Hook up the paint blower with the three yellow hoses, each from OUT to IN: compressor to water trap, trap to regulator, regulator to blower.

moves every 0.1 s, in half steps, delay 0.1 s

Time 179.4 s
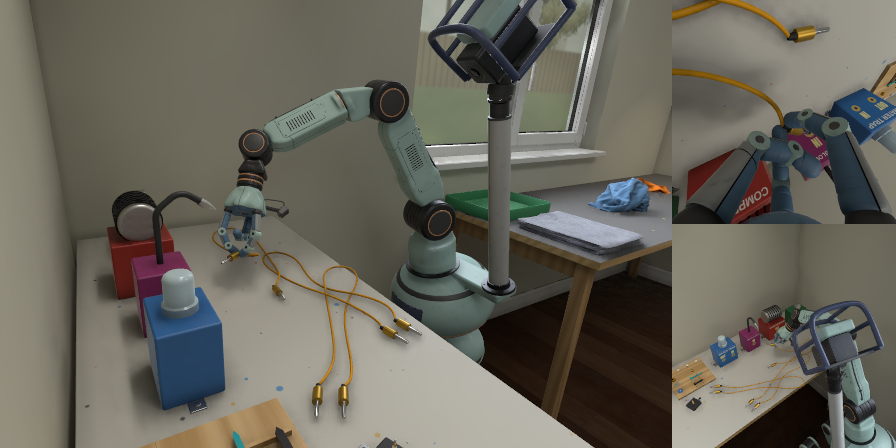C518 R448588463489584447484446417015t500528601i511502643m494498639e531505524

R473492521502538500500
R467486524502538502500
R468486526500538502500
R466488528498540502500
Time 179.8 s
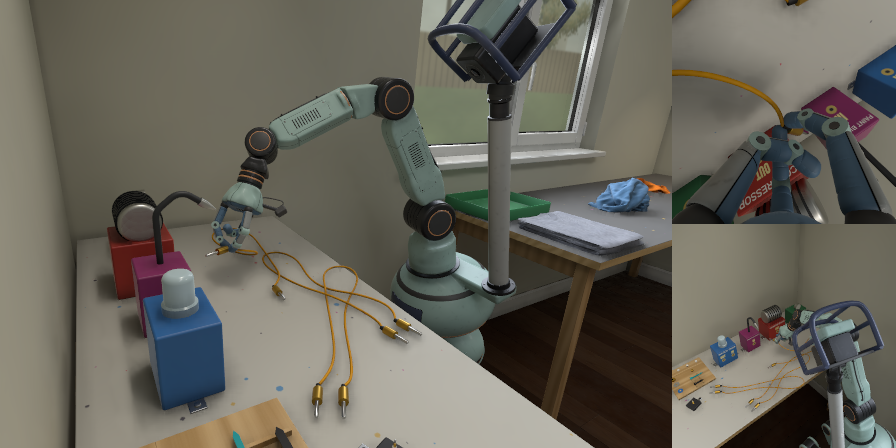C518 R441586468474585453461447425015t500528601i511502643m494498639e534504525

R468490528498538502500
R470492527498538502500
R470496527499538504500
R470498527499538504500
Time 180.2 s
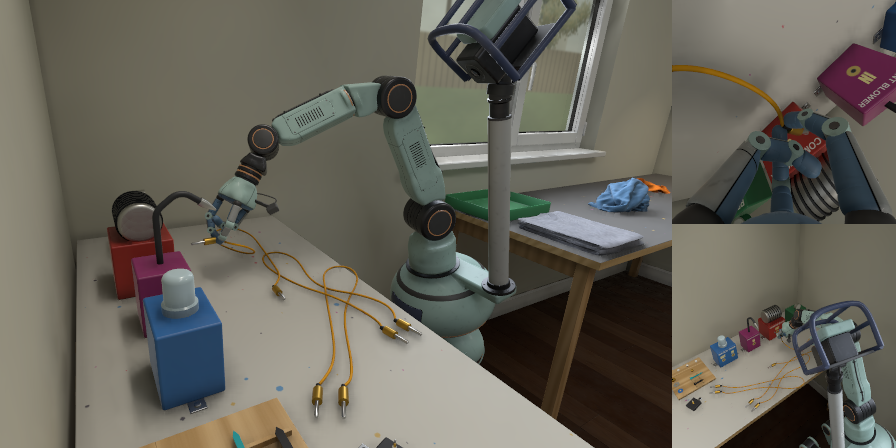C518 R433585474460583462442445440015t500528601i511502643m494498639e535503525

R472498525496534503500
R471496523496530503500
R479496518498524502500
R486498512498516500500
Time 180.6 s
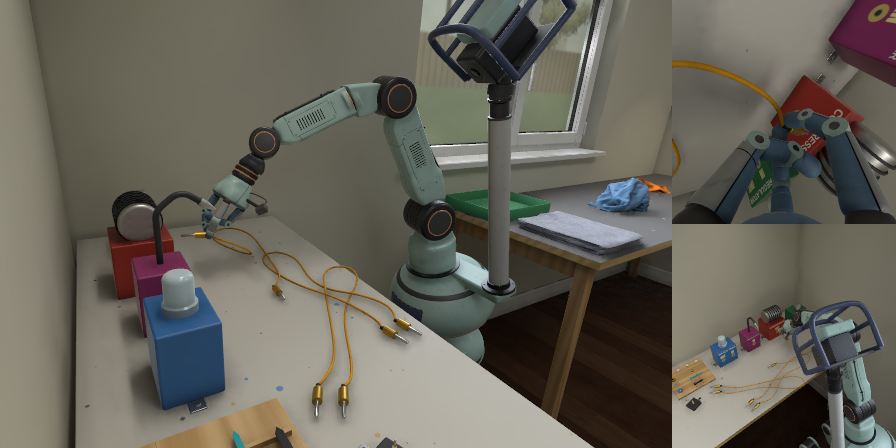C518 R426584479451582471430443457015t500528601i511502643m494498639e534504525

R493498507498508500500
hold
hold
R500500500
